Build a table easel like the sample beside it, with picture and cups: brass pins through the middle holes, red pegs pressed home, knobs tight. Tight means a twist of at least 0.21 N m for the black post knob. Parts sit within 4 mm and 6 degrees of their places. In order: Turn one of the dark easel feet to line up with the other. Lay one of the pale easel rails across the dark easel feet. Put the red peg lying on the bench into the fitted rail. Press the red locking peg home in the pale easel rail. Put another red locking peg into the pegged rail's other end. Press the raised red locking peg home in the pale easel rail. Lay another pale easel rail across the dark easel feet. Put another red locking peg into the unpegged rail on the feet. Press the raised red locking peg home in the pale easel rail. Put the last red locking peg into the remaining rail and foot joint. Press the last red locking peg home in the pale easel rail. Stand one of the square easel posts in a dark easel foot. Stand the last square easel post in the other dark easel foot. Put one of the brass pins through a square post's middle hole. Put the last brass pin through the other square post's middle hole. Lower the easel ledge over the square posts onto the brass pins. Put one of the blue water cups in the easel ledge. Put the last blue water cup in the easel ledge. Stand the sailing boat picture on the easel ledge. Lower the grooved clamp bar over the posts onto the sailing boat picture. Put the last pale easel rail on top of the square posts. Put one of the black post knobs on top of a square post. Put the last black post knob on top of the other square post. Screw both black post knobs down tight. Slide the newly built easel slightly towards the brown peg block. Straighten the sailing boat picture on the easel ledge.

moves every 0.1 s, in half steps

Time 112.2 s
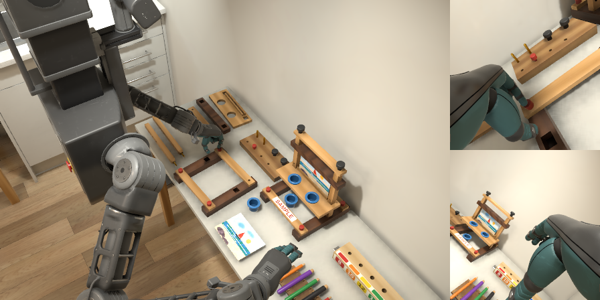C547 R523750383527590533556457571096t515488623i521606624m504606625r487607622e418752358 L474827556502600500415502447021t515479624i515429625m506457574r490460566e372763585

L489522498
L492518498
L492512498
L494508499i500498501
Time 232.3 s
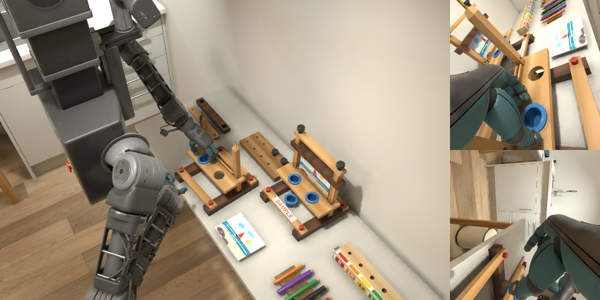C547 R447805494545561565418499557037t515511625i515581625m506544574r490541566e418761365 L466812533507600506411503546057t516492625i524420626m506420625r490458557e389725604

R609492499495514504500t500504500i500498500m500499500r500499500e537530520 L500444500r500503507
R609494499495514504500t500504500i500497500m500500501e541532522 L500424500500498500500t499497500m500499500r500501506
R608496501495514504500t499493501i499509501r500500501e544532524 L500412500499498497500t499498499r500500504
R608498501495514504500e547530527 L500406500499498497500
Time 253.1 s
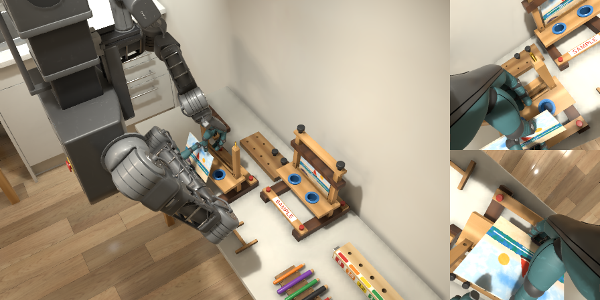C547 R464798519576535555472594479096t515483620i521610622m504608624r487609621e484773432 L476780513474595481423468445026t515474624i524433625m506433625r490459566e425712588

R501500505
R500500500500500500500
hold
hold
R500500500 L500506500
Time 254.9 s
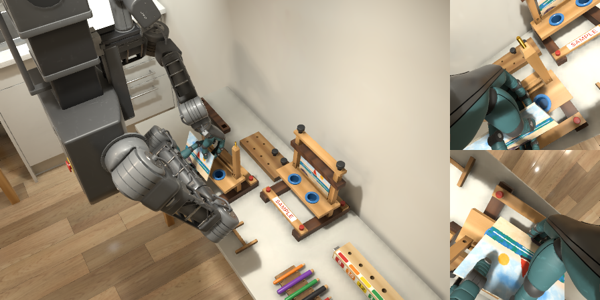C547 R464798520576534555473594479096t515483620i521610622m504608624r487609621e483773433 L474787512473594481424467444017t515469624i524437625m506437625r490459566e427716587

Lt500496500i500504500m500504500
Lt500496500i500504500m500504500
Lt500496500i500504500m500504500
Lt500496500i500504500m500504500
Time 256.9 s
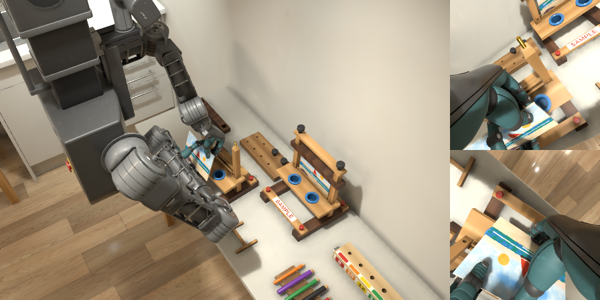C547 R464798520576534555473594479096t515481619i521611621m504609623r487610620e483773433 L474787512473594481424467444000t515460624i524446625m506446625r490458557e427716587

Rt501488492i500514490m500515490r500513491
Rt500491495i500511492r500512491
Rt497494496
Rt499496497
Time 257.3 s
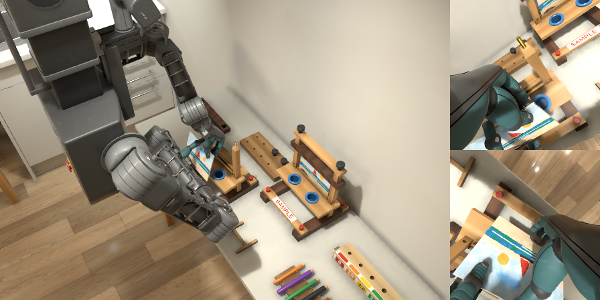C547 R464798520576534555473594479096t515471613i521624612m504624614r487624610e483773433 L474787512473594481424467444000t515460624i524446625m506445625r490458556e427716587

Rr500501499
R498500499
R491496495
R482492487
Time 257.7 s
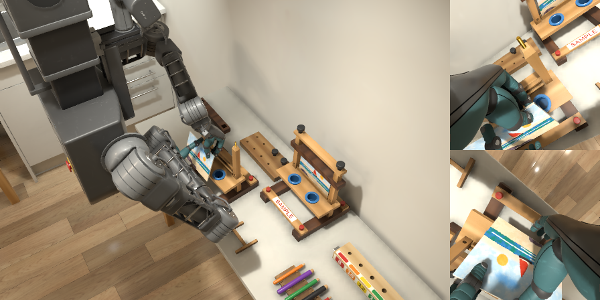C547 R463798520576534555473594479096t515469612i521624612m504624613r487624609e483773433 L474787512473594481424467444000t515460624i524446625m506445625r490458556e427716587

R465486477502500501500
R453482470504500505500e481514489
R457486479514498513500e485514475
R466496491523498520500
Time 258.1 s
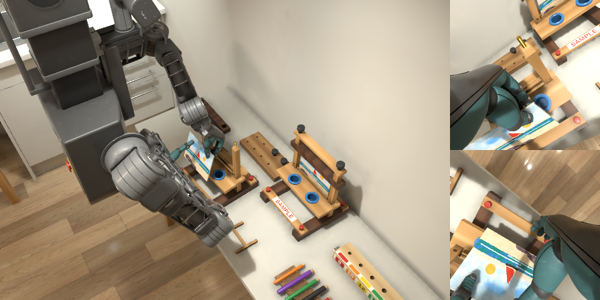C547 R454795515574535558467593486096t515469612i521624612m504624613r487624609e480775430 L474788512473594481424467444000t515460624i524446625m506445625r490458556e427716587

R475502499525498524500 L507496500505500496500
R477504503526498527500 L512492503508500491500
R479504504527496525500 L519488504516498481500
R479504504527496525500 L526484506520498474500
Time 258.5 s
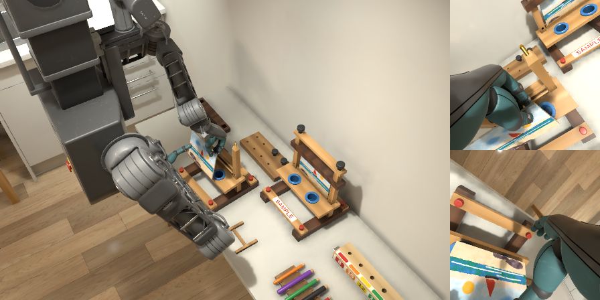C547 R448796516566536566450587502096t515469612i521624612m504624613r487624609e481776420 L477786513483598488422479441000t515460624i524446625m506445625r490458556e428715585

R482504503525496524500 L531482507522498471500
R484504504524498523500 L533484508523498469500
R486504504518498517500 L537494512520498474500
R492502502510498511500 L538508518516498481500
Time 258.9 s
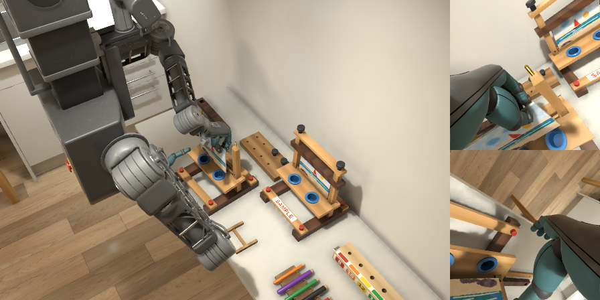C547 R445796517559535572438577514096t515469612i521624612m504624613r487624609e481775411 L486784516502600503421504439000t515460624i524446625m506445625r490458556e433712581

R496502502505498503500 L530512520509498489500
R499500502502500501500 L518510513
L508506507t501486495i498509497r500499499
R500500500
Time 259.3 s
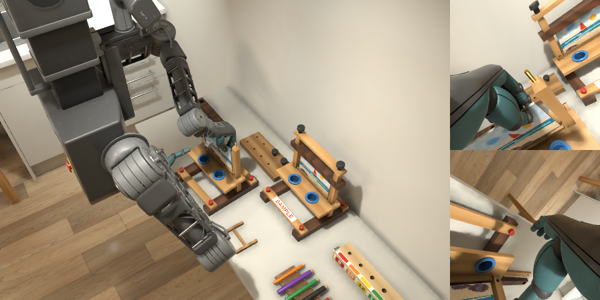C547 R445796517559535573437576514096t515469612i521624612m504624613r487624609e481774410 L489786518506600505421508439000t515460624i524446625m506445625r490457556e433712580

L500502500
hold
hold
hold
L498500499504498498500
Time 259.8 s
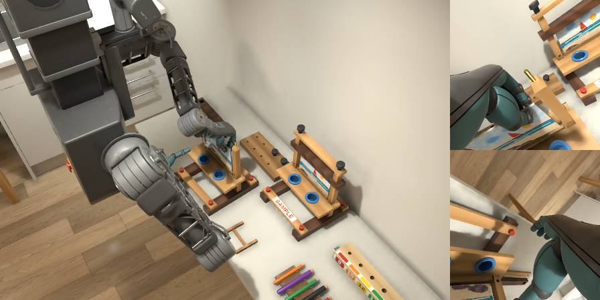C547 R445797517559535573437576514096t515469612i521624612m504624613r487624609e481774410 L489786518506600506421508439000t515460624i524447625m506445625r490457555e433712580

L498502496506494494500
L496504495509494493500
L498506496
L501508498504498498500
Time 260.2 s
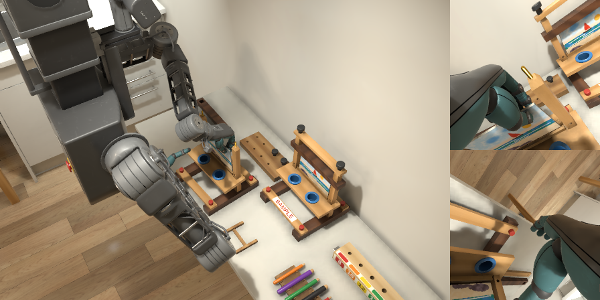C547 R445797517559535573437576514096t515469612i521624612m504624613r487624609e481774410 L489787518509599510424514437000t515460624i524447625m506445625r490457555e436713578

L502512501
L500512500
L500512500
L502510501
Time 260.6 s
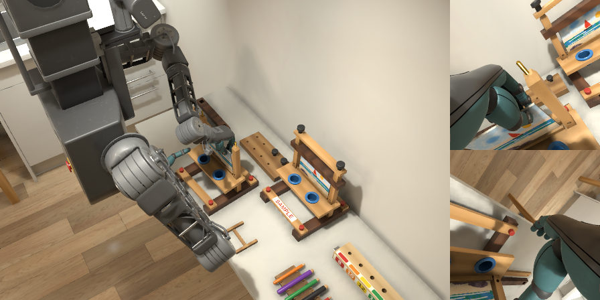C547 R445797517559535573437576514096t515469612i521624612m504624613r487624609e481774410 L489790518510599511424514436000t515460624i524447625m506445625r490457555e436714577

L502510501
L502508501
L500504500
hold
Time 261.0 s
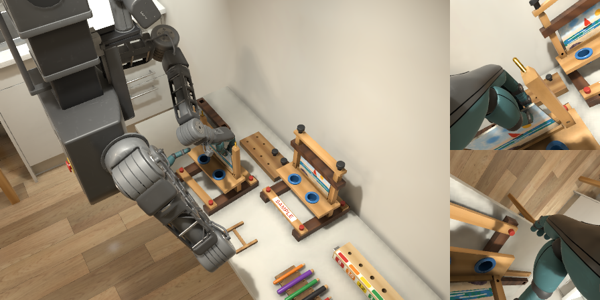C547 R445797517559535573437576514096t515469612i521624612m504624613r487624609e481774410 L489791518510599511424514436000t515460624i524447625m506445625r490457555e436715577

hold
R503500499504502505500t500507505i500488508m500488508r500490508 L500500500t501492497i499504498m500504498
R505500499511504509500t500512508m500488509 Lt500499500i500501500m500501500
R510500499519506516500i500488508m500488508r500489508 Lt500502500i500498500m500498500
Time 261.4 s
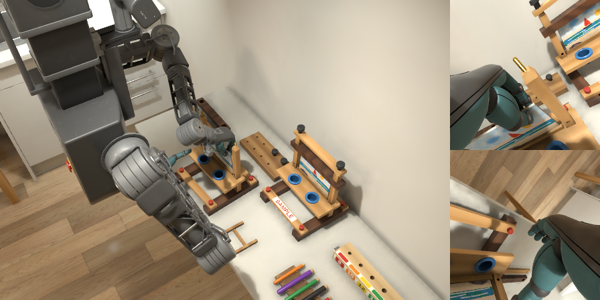C547 R445796517559534573434572520096t515478618i521614619m504614621r487616617e481774408 L489791518510599511424514436001t515462624i524446625m506445625r490457555e436715577

R513498501524508523500i500490506m500488505r500488506 Lt500504500i500496500m500496500
R516498500527508525500t500503501i500490505m500488503r500487504 L500496500t500510500i501488500m500489500r500501503
R514500499527510525500t500504502i500488504m500489502r500488502 L500488500t500522500i500477500m500478500r500501505
R514500499527510525500t500510504i500490502m500488501r500487501 L500474504t500521500i500478500m500480500r500501505
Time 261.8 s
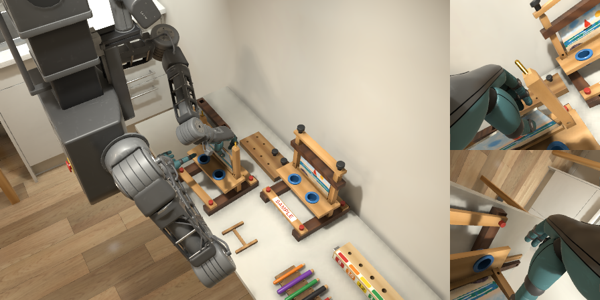C547 R448796517558531575424553537096t515484621i521600625m504600625r487600621e481771397 L489789518510599511424514436034t515477625i524428626m506428625r490458559e436714577

R514500499527510525500t500511504i500487500m500487500r500487500 L500464512500502500500i499487500r500501505
R514500499527508525500t500512503i500489500m500488500r500488500 L503460527499506502500r500501505
R514500499527508525500t500508501i500490500m500488500r500488500 L503464543497510501500i500499500r500501504
R513498501529510526500t500512500i500488500m500488500r500488500 L502468557497514501500r500501503
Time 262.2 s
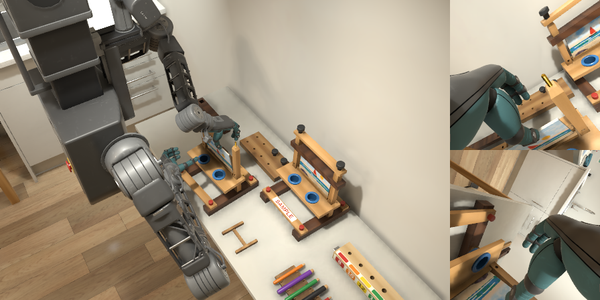C547 R452796517557527577419530550072t515498625i521586626m504583625r487584622e478768387 L490781525510599509421513440052t515487624i524420625m506420625r490459565e432708583

R513500501529510526500t500511500i500489500m500488500r500488500 L500474563498516499500
R513500498527510525500t500510500i500489500m500488500r500488500 L499478564498516499500
R513500498527510525500t500510500i500495500m500495500r500495500 L501480566497514501500
R512500500527510525500t500510500i500494500m500496500r500496500 L503482567497514498500
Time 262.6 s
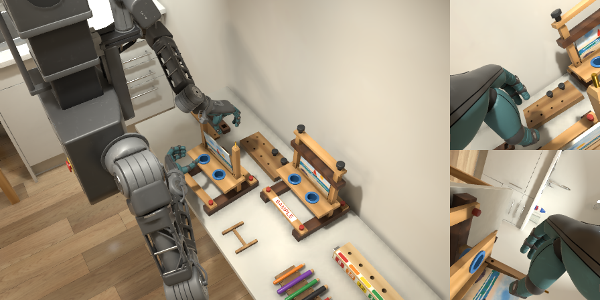C547 R454795517558522578419502559046t515511625i521574626m504571625r487572622e465770378 L490777538511599506415512449052t515487624i524420625m506420625r490460566e418702594

R512502500527510525500t500511500i500495500 L500486567497516498500
R513502498527510525500t500511500 L497492568495516497500
R513502498526512527500t500504499i500496499m500498499 L496498570491516495500
R513502498527512525500t500504500i500499500m500499500 L493508568491516492500
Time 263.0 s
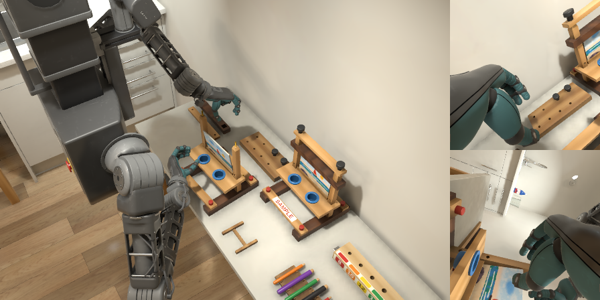C547 R457795517560519578426475563032t515522624i521568625m504569625r487570622e441773376 L490775552514599500410513459052t515487624i524420625m506420625r490460566e401700603

R512500500527510525500t500504500i500498500m500499500 L491518567490514489500
R511500497527510525500t500502500i500501500m500501500 L489530563487512490500
R513500498527512525500t500501500e434504526 L490534561487512490500
R512502500527512525500e443504529 L487538557489508491500
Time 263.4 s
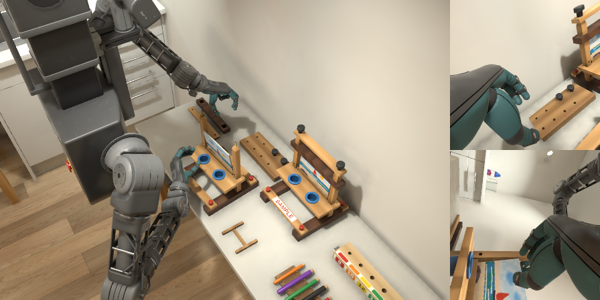C547 R460795516563515577438450560030t515524624i521569625m504570625r487570622e423774380 L487781565521597490407516467052t515487624i524420625m506420625r490460566e385704607

R512500500527510525500e450504531 L487540555491504495500
R512500500526510527500e453504533 L488540553495502497500
R510502499526510527500e459504534 L488540553497500501500e467526501
R510502499529510526500e464504534 L486540552499496502500
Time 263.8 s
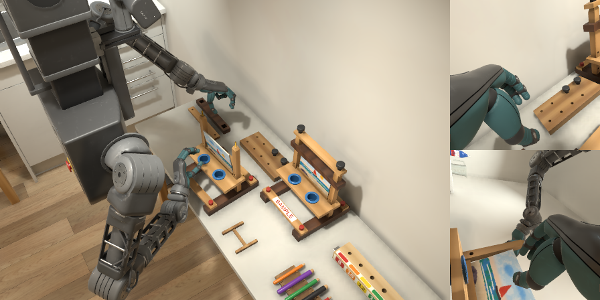C547 R462795516565512575454428552030t515524625i521569625m504570625r487570622e414775387 L484790576522597486407516467052t515487624i524420625m506420625r490460566e376709608

R510502499527512525500e468504535 L484542551500494504500
R510502499526512527500e476504530 L485542549501494505500
R510502499526510527500e493508524 L485542549503492506500
R510502499527510525500e508510518 L485542549505492507500
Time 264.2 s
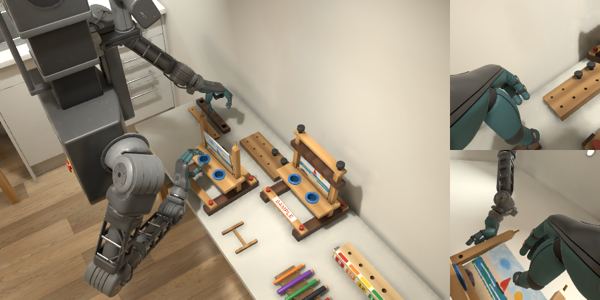C547 R465796516569511572473412539030t515524625i521569625m504570625r487570622e409776393 L481799587518598488408513462052t515487624i524420625m506420625r490460566e374712608

R510504499527510525500e513512517 L487542550505492507500e498514499
R510504499527510525500e509510519 L487542550504492509500e497520498
R510504499527510525500e507510520 L485542549504492509500
R510504499527510525500e506510522 L485540549505492507500
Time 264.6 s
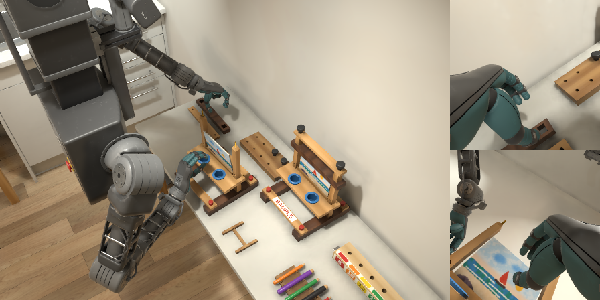C547 R467797515572510569493403521030t515524625i521569625m504570625r487570622e411778397 L478808597513599492410508458052t515487624i524420625m506420625r490460566e374715608

R510506499526510527500e499508525 L485542549505492507500
R508506498526510527500e503508523 L486542547504492509500
R506508497526510527500 L486540547504492509500
R508508498527510525500 L485540549505492507500
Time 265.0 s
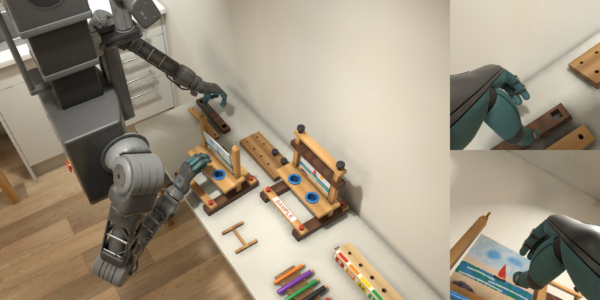C547 R469798514574511566513401501030t515524625i521569625m504570625r487570622e411780401 L474817608507600495412504453052t515487624i524420625m506420625r490460566e376717608

R508508498527512525500e486502531 L483542548505492507500
R508508498527512525500e493504528 L485542549505490507500
R508508498526510527500e501506522 L486542547505492507500
R508510498526510527500e499504522 L488542540503494506500
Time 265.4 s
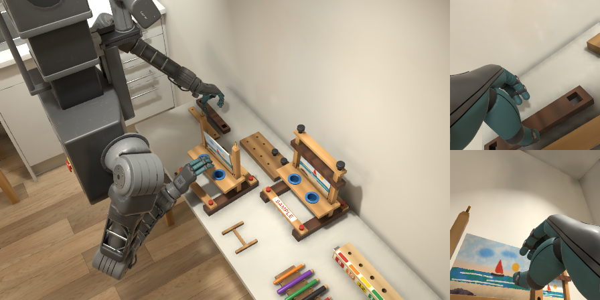C547 R471800514577513563531407481030t515524625i521569625m504570625r487570622e410780407 L471826618501600499415501448052t515487624i524420625m506420625r490460566e379720607

R510508499527510525500e492502525 L491540532501494505500
R516508505525510524500e498504527 L494534518
R523506509522508522500e511508525 L496526507
R523504511515506514500e519510518 L500516500502500501500
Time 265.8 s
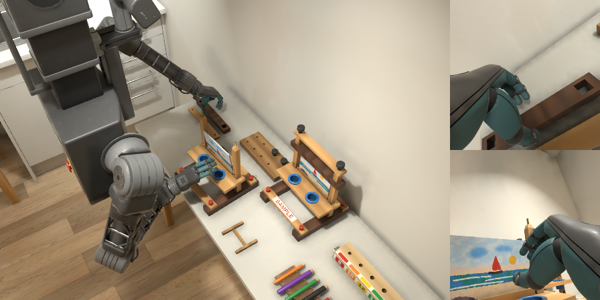C547 R475802515578515560544418463030t515524625i521569625m504570625r487570622e410781412 L469832621499600499416499446052t515487624i524420625m506420625r490460566e382723606

R519502511e521508512 L503510499
R509500508e513504505 L502504501
Re504500500
hold
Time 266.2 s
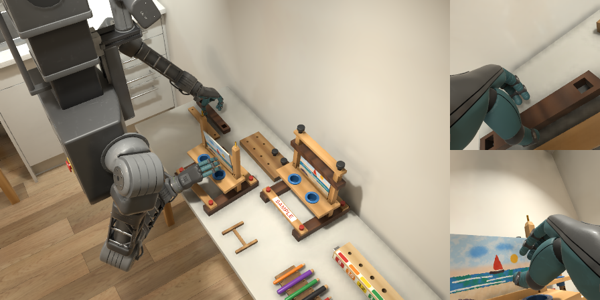C547 R477802516579515560544419461030t515524625i521569625m504570625r487570622e413783414 L469833621499600500416499446052t515487624i524420625m506420625r490460566e383724606

hold
L500504500
L500512500
L500522500
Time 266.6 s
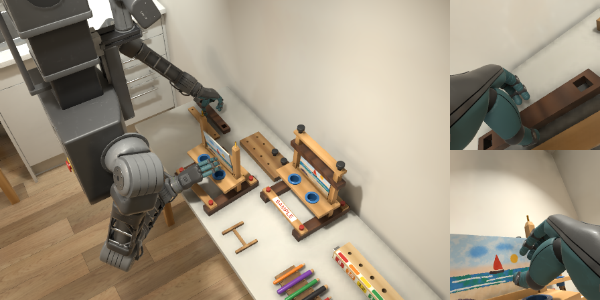C547 R477802516579515560544419461030t515524625i521569625m504570625r487570622e413783414 L469835621499600500416499446052t515487624i524420625m506420625r490460566e383724605

L501528498
L501524498
L500516500
L501508503
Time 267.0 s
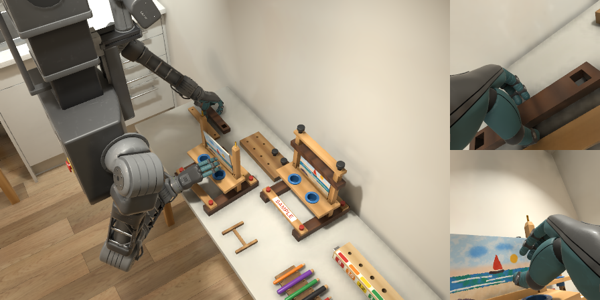C547 R477802516579515560544419461030t515524625i521569625m504570625r487570622e413783414 L470839622499600500416499446052t515487624i524420625m506420625r490460566e385728604

hold
hold
hold
Lt500495500i500505500m501505500
hold
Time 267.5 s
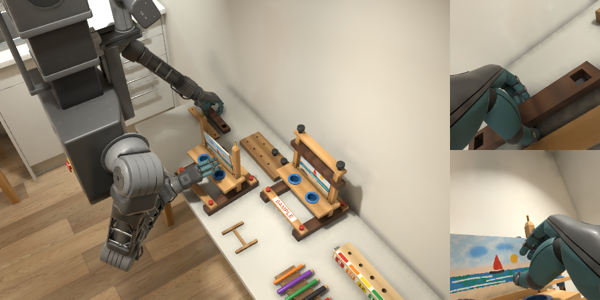C547 R477802516579515560544419461030t515524625i521569625m504570625r487570622e413783414 L470840622499600500416499446047t515484624i524422625m506423625r490460566e385728604

R500500500499500502500 Lt500495500i500505500m500504500
Lt500496500i500505500m500504500
Lt500496500i500505500m500504500
Lt500496500i500505500m500504500
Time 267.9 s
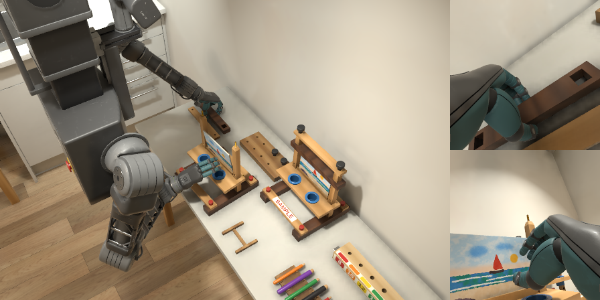C547 R477802516579515560545419462030t515524625i521569625m504570625r487570622e413783414 L470840622499600500416499446036t515479624i524428626m507428625r490460566e385728604

Lt500496500i500505500m500504500
Lt500499500i500503500m500504500
Li500501500m499500500
Lt501492498i499504499m500502499r500500499
Lt501485497i499507498m500505498r500500497
Lt502482496i499509498m500507498
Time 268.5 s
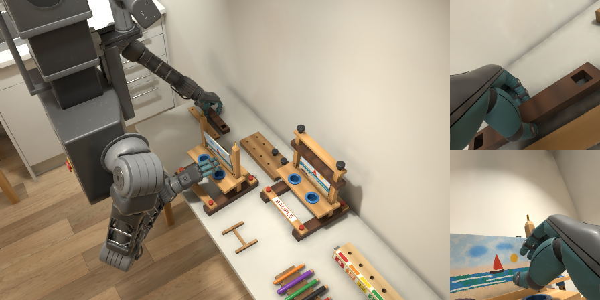C547 R477802516579515560545419462030t515524625i521569625m504570625r487570622e413783414 L470840621499600500416499446032t515477624i524431626m506430625r490460565e385728604

L500496500t501483496r500500497
R502500501 L500484500t501483496i499510498m500508498r500500497
L501466498
R502500504 L503438495t502483496r500500497
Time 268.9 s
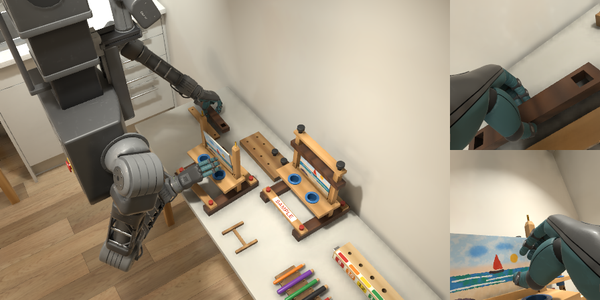C547 R477802516579515560545419462030t515524625i521569625m504570625r487570622e413783414 L470836621499600500416499446031t515477624i524431626m507431625r490460561e383726605

R504500505 L504414489
R506500506e512504503 L506400478r500499497
R508500507e518506501 L507396469
R510498506e520508502 L508396463500498500500
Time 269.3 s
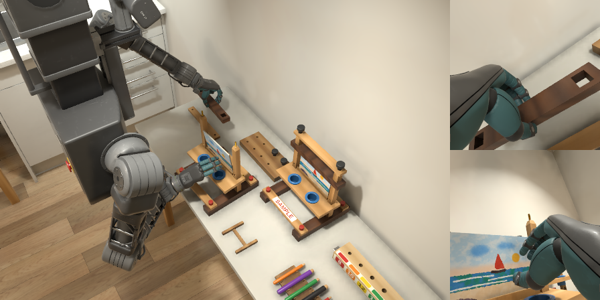C547 R478802517579515560545419462030t515524625i521569625m504570625r487570622e415783415 L471817617499600500416499446031t515477624i524431626m507431625r490459557e377715608

R509498508e520506502 L508396463r500499499e474454505
R508498507 L508396463e477456503
R509500508 L510396464e477462503
R508500507 L508396463r500499499e482466499
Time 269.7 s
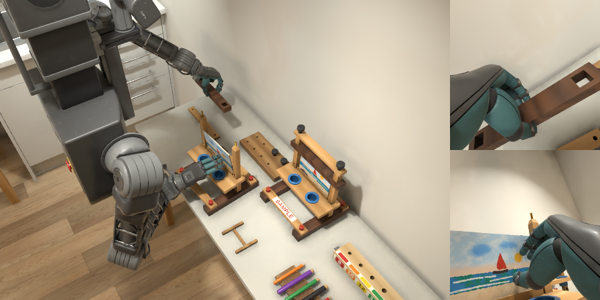C547 R480802519579515560545419462030t515524625i521569625m504570625r487570622e418784416 L473795609499600500417500445031t515477624i524431626m507431625r490458557e371707608

R507500504 L508396463e482466499
R505500503 L510394464500498500500e489466498
R505500503 L509398461
R504498505 L510404450
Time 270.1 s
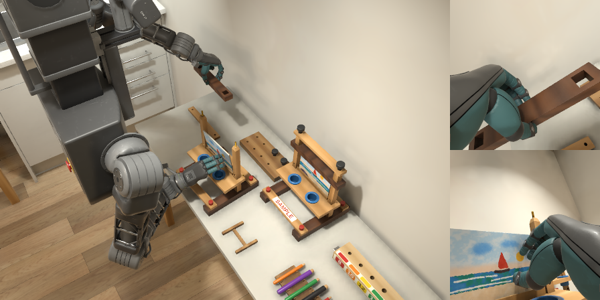C547 R481802519579516560545419462030t515524625i521569625m504570625r487570622e418784417 L474773601500600500417500444031t515477624i524431626m507431625r490457556e368700608

R505500503 L511414437499498502500
R505500503 L514430420
R505500503 L515450407500498500500e547470495
R504500505 L514474397500498500500e560472493
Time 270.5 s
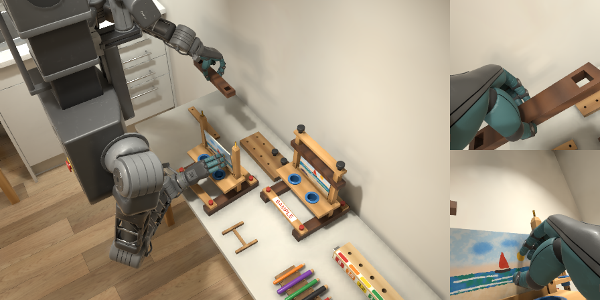C547 R482802520579515560545419462030t515524625i521569625m504570625r487570622e419785417 L477758585499600500418499443031t515477624i524431626m507431625r490457556e374694607

R504500505 L514490392500496500500e570476492
L514498390e580480486
R503500502 L512502389e586482481
R503500502 L510502388499498502500
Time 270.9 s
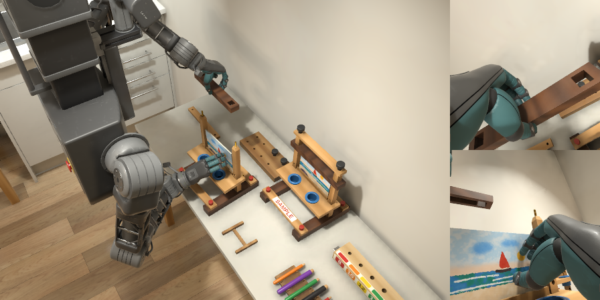C547 R483802521579515560545419462030t515524625i521569625m504570625r487570622e419785418 L480757562499600501419500441031t515477624i524431626m507431625r490457556e391689605

L509502389497496501500
R503500502 L508504391498496499500
L506506395
R502500501 L503518411500498500500
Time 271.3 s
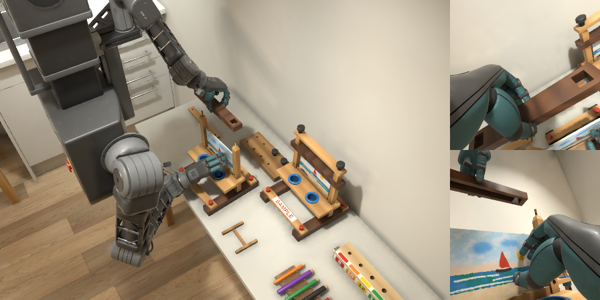C547 R483802521579515560545419462030t515524625i521569625m504570625r487570622e420785418 L482757539500600500420500440031t515477624i524431626m507431625r490457556e411688597

R502500501 L502530437
L501530466
L502522489
L500512500
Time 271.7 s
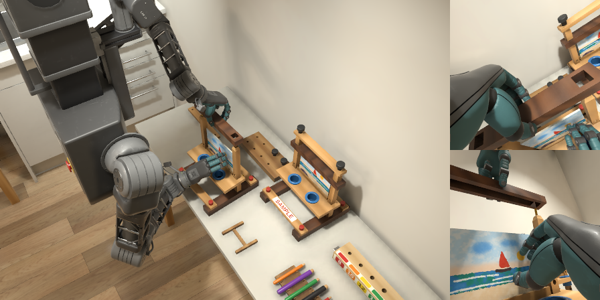C547 R484802521579516560545419462030t515524625i521569625m504570625r487570622e420785419 L482763530499600500421500439031t515477624i524431626m507431625r490457556e419690592

hold
L500500500
hold
hold
L500504500500496500500
